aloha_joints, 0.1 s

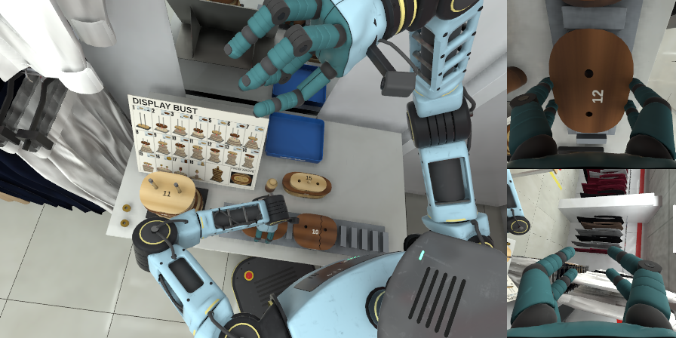R joints 114 2 -39 62 116 -73 -13, 365 141 767, -12 96 -25, -2 25 97, 44, tips 19 -30 131, 19 30 131, -19 30 131, -19 -30 131. L joints 71 30 -107 120 61 -77 68, 300 55 46, 0 0 -100, -88 47 0, 100, tips 19 58 131, 19 -59 131, -19 -59 132, -19 58 132. Torso joints 731. Base. Camera 203 226 1006, 28 -20 -94, -35 -93 9
[1.235, 0.520, -1.861, 2.100, 1.071, -1.345, 1.192, 0.90, 0.019, 0.058, 0.131, 0.019, -0.059, 0.131, -0.019, -0.059, 0.132, -0.019, 0.058, 0.132, 1.993, 0.027, -0.674, 1.079, 2.025, -1.279, -0.224, 0.40, 0.019, -0.030, 0.131, 0.019, 0.030, 0.131, -0.019, 0.030, 0.131, -0.019, -0.030, 0.131, 0.731, 0.000, 0.000, 0.000]

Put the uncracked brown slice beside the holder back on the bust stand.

[1.247, 0.526, -1.850, 2.118, 1.087, -1.357, 1.194, 0.76, 0.019, 0.033, 0.133, 0.019, -0.020, 0.132, -0.019, -0.021, 0.133, -0.019, 0.020, 0.133, 1.993, 0.027, -0.674, 1.079, 2.025, -1.279, -0.224, 0.40, 0.019, -0.030, 0.131, 0.019, 0.030, 0.131, -0.019, 0.030, 0.131, -0.019, -0.030, 0.131, 0.731, 0.000, 0.000, 0.000]
